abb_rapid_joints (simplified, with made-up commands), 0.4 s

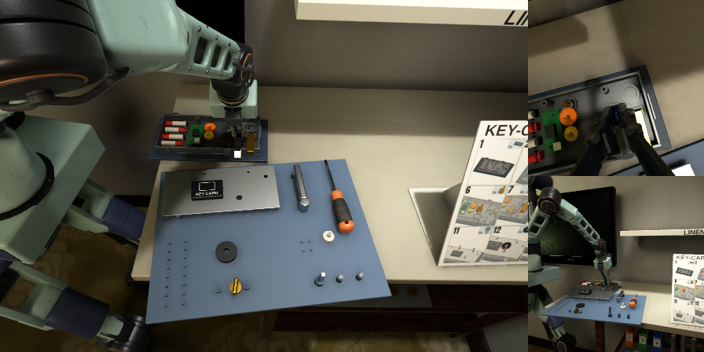R joints 18 53 64 121 -56 32 -21, 368 315 45, -4 35 -94, 99 16 1, 11. Torso joints 309. Base. Camera 506 -229 613, -7 59 -81, 99 16 3
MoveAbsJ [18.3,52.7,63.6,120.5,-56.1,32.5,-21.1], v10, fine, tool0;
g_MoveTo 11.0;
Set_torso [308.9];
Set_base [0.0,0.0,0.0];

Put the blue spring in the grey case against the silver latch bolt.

MoveAbsJ [18.4,53.1,63.8,120.1,-55.6,33.1,-21.6], v10, fine, tool0;
g_MoveTo 15.2;
